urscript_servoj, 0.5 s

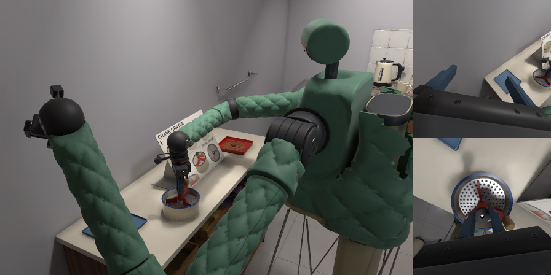R joints 75 10 -91 111 -105 92 50, 543 207 112, 1 -1 -100, 78 -63 1, 30. L joints 2 59 49 118 -92 88 -33, 568 671 496, 80 -31 -51, -53 -78 -35, 110. Torso joints 722. Camera -222 1087 834, 53 -75 -39, -81 -58 0
servoj([1.3137, 0.1676, -1.5796, 1.9323, -1.8400, 1.6135, 0.8706]) # right
rq_move(185) # right
servoj([0.0374, 1.0327, 0.8528, 2.0545, -1.6015, 1.5289, -0.5725]) # left
rq_move(0) # left
set_torso([0.722])

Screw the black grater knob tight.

servoj([1.2143, 0.1669, -1.4866, 1.9335, -1.9019, 1.7079, 1.9179]) # right
rq_move(208) # right
servoj([0.0371, 1.0319, 0.8536, 2.0548, -1.6016, 1.5293, -0.5728]) # left
